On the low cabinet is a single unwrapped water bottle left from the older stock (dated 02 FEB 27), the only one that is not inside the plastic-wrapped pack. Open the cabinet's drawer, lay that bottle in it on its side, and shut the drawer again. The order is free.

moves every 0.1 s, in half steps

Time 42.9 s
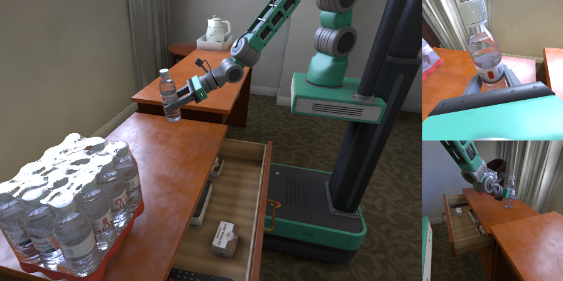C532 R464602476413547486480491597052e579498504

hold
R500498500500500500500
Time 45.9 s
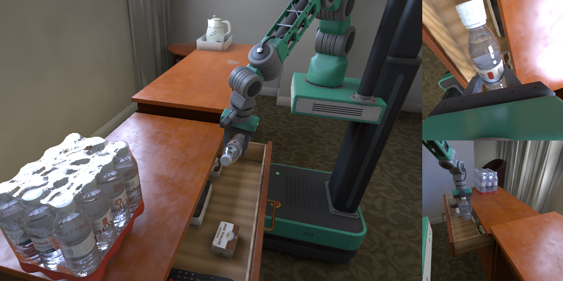C532 R528629441499597523406492533052e583505477

R519568485518482479500
R516572488515486484500
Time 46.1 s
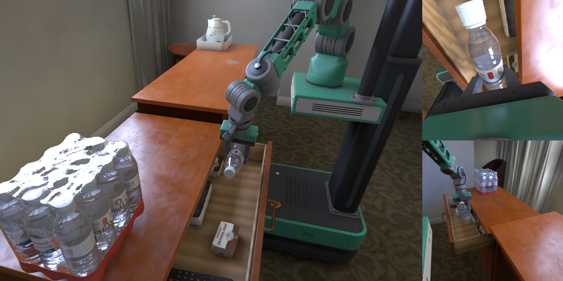C532 R530636439505596529404496527052e580513472

R511578493511490487500
R505580497
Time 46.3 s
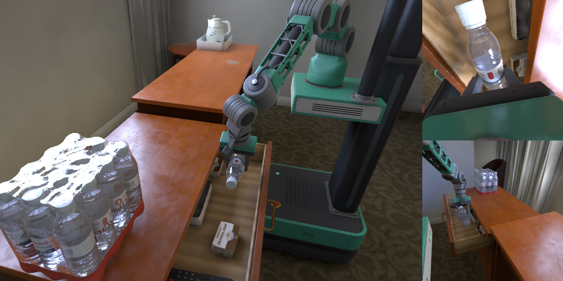C532 R531645439508594533403500524052e578522468

R501580498501498498500
R500570500
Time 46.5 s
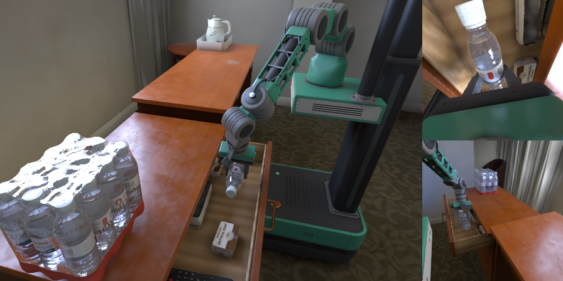C532 R531653439508594533403500524052e576529466

R500558500
R500542500
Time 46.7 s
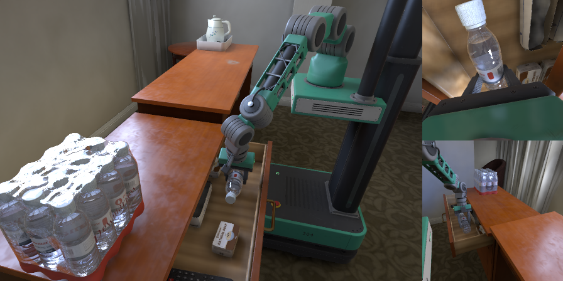C532 R531658439508594533403500524052e576534465

R500532500500500500522
R500518500
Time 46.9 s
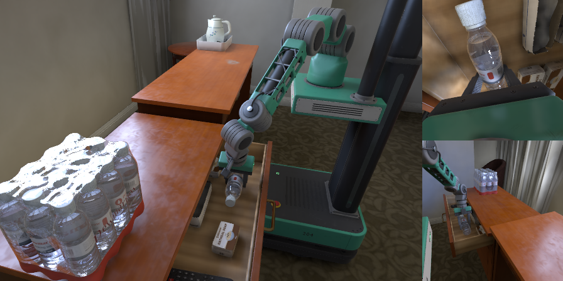C532 R531662439508594533403500524052e575537465

R500510500
hold
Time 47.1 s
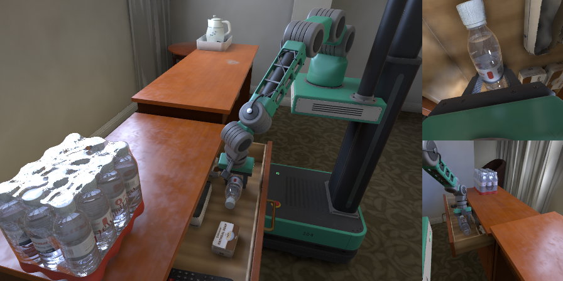C532 R531662439508594534403500524052e575538465

R500500500
hold
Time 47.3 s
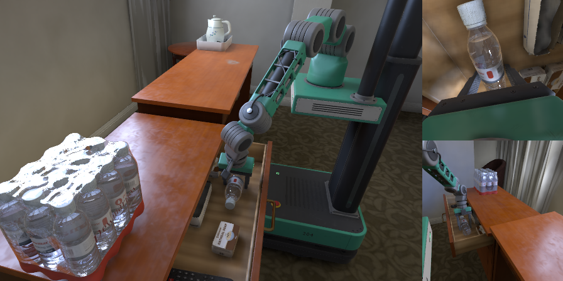C532 R531662439508594533403500524070e575538465

hold
hold
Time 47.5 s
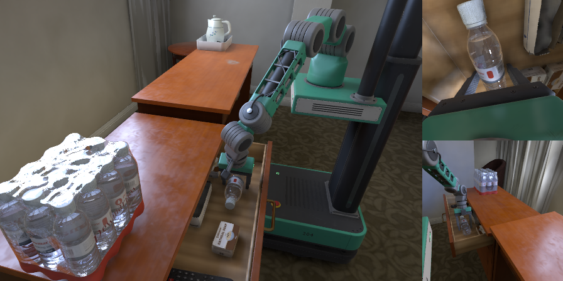C532 R531662439508594533403500524074e575538465

hold
hold
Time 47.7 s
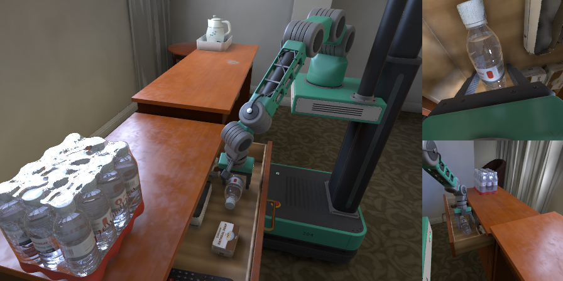C532 R531662439508594533403500524074e575538465

hold
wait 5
R500490500
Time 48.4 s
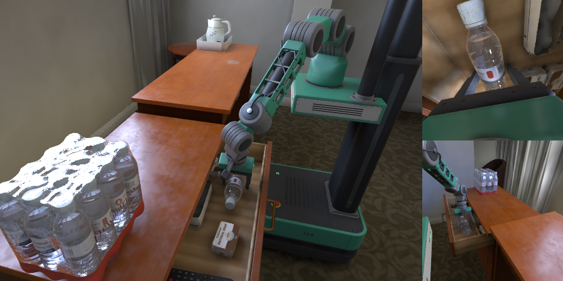C532 R531662439508594533403500524074e575538465

R500478500
R500454500
